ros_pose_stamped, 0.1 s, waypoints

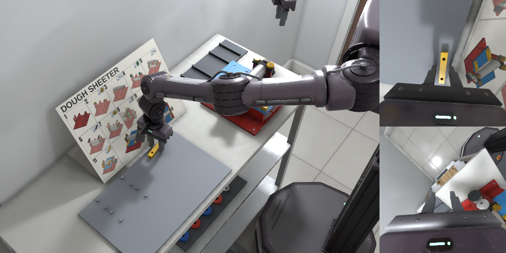R 445 -323 186, 1 1 -100, -65 76 0, 36. L 603 336 30, 0 0 -100, 100 -2 0, 31. Base. Camera 67 1038 1206, 32 -55 -77, -87 -50 0
right_pose: {position: {x: 0.4454, y: -0.3226, z: 0.1863}, orientation: {x: -0.346, y: 0.938, z: 0.001, w: 0.004}}
right_gripper: {position: 0.0362}
left_pose: {position: {x: 0.6027, y: 0.3359, z: 0.0302}, orientation: {x: -0.714, y: -0.700, z: -0.001, w: 0.001}}
left_gripper: {position: 0.0307}
base: {forward: 0.0000, left: 0.0000, turn_left: 0.000}

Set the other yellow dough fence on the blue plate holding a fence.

right_pose: {position: {x: 0.4455, y: -0.3226, z: 0.1863}, orientation: {x: -0.349, y: 0.937, z: 0.001, w: 0.004}}
right_gripper: {position: 0.0356}
left_pose: {position: {x: 0.6026, y: 0.3356, z: 0.0231}, orientation: {x: -0.718, y: -0.696, z: 0.001, w: 0.001}}
base: {forward: 0.0001, left: 0.0004, turn_left: 0.000}
